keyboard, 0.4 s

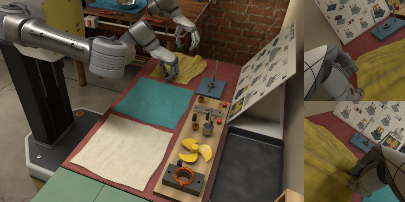R 78 658 995, 5 100 5, 92 -3 -39, 0, tips 18 44 133, 24 59 135, 6 62 135, -11 55 131. L 165 610 1174, 0 100 -9, -92 3 39, 42, tips 14 -23 134, 25 -81 135, 6 -82 135, -11 -83 131. Base. Camera 677, 0 63 78, 100 -1 0

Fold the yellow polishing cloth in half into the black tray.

R> x1 L> d10 f18 s9 k1 x3 index 0 0 1 middle 0 1 1 ring 0 1 0
